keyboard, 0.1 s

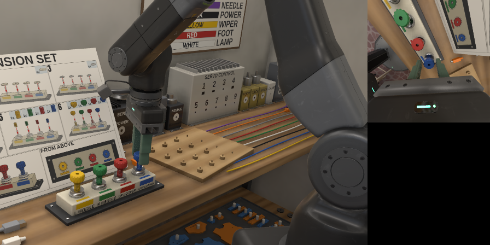R -49 412 889, 0 100 0, -40 0 92, 37. Base. Camera 492, 4 34 94, 99 -11 0

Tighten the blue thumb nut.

> q12
